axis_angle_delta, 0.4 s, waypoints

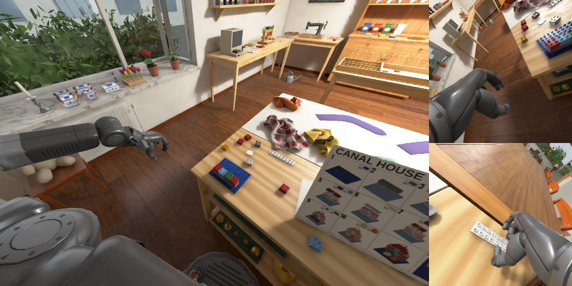R 320 -819 24, 0 0 -100, -25 -97 0, 28, tips 16 17 107, 16 77 108, 6 43 74, -10 40 67, -21 39 60. L 359 429 133, 0 0 -100, -100 9 0, 42, tips 15 -18 124, 24 -75 125, 7 -75 126, -10 -41 66, -21 -39 60. Base. Head 25 42. Camera 90 34 594, 64 31 -70, 42 -91 -2

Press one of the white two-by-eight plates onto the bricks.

right position: 0.3 -0.3 -2.5; rotation: 0.06 0.02 -1.00 0.8; gripper: 2.8; thumb: 0.0 0.0 0.0; index: 0.0 0.0 0.0; middle: 0.0 0.0 -0.1; ring: 0.0 0.0 -0.1; little: 0.0 0.0 0.0
left position: 0.0 0.0 0.0; thumb: 0.0 0.0 0.0; index: 0.0 -0.1 0.0; middle: 0.0 0.0 0.0; ring: 0.0 0.0 0.0; little: 0.0 0.0 0.0
base: 0.0 0.0 0.0
